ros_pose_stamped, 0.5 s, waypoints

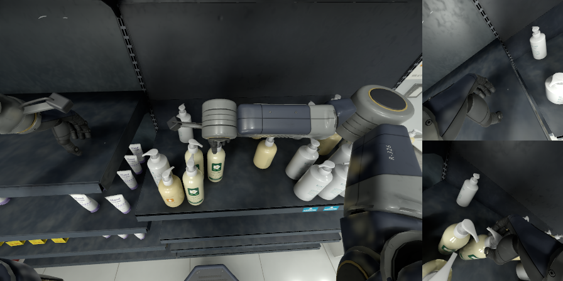R 465 -34 200, 2 -2 -100, 99 -14 3, 28, tips 15 26 124, 22 67 126, 4 70 127, -12 61 122, -28 62 109. L 428 341 274, 0 -1 -100, -98 -17 0, 48, tips 15 -15 124, 21 -78 125, 4 -78 125, -13 -78 121, -27 -81 109. Base. Camera 114 -1 594, 69 -4 -72, -5 -100 0
right_pose: {position: {x: 0.4646, y: -0.0337, z: 0.2001}, orientation: {x: 0.755, y: 0.655, z: 0.003, w: 0.014}}
right_gripper: {position: 0.0278}
right_thumb: {thumb_x: 0.0152, thumb_y: 0.0258, thumb_z: 0.1243}
right_index: {index_x: 0.0222, index_y: 0.0669, index_z: 0.1257}
right_middle: {middle_x: 0.0036, middle_y: 0.0702, middle_z: 0.1265}
right_ring: {ring_x: -0.0121, ring_y: 0.0606, ring_z: 0.1219}
right_little: {little_x: -0.0280, little_y: 0.0622, little_z: 0.1091}
left_pose: {position: {x: 0.4281, y: 0.3409, z: 0.2741}, orientation: {x: 0.766, y: -0.642, z: 0.002, w: 0.003}}
left_gripper: {position: 0.0477}
left_thumb: {thumb_x: 0.0149, thumb_y: -0.0155, thumb_z: 0.1244}
left_index: {index_x: 0.0210, index_y: -0.0785, index_z: 0.1254}
left_middle: {middle_x: 0.0037, middle_y: -0.0779, middle_z: 0.1251}
left_ring: {ring_x: -0.0126, ring_y: -0.0784, ring_z: 0.1213}
left_little: {little_x: -0.0272, little_y: -0.0808, little_z: 0.1090}
base: {forward: 0.0000, left: 0.0000, turn_left: 0.000}

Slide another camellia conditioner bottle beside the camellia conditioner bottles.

right_pose: {position: {x: 0.4644, y: -0.0350, z: 0.2031}, orientation: {x: 0.755, y: 0.655, z: 0.003, w: 0.014}}
right_gripper: {position: 0.0523}
right_thumb: {thumb_x: 0.0152, thumb_y: 0.0145, thumb_z: 0.1243}
right_index: {index_x: 0.0203, index_y: 0.0819, index_z: 0.1248}
right_middle: {middle_x: 0.0035, middle_y: 0.0793, middle_z: 0.1251}
right_ring: {ring_x: -0.0121, ring_y: 0.0780, ring_z: 0.1219}
right_little: {little_x: -0.0279, little_y: 0.0809, little_z: 0.1094}
left_pose: {position: {x: 0.4284, y: 0.3400, z: 0.2743}, orientation: {x: 0.766, y: -0.642, z: 0.002, w: 0.003}}
left_thumb: {thumb_x: 0.0148, thumb_y: -0.0156, thumb_z: 0.1244}
left_index: {index_x: 0.0208, index_y: -0.0788, index_z: 0.1254}
left_middle: {middle_x: 0.0037, middle_y: -0.0776, middle_z: 0.1249}
left_ring: {ring_x: -0.0126, ring_y: -0.0780, ring_z: 0.1214}
left_little: {little_x: -0.0274, little_y: -0.0804, little_z: 0.1090}
base: {forward: 0.0000, left: 0.0001, turn_left: 0.000}
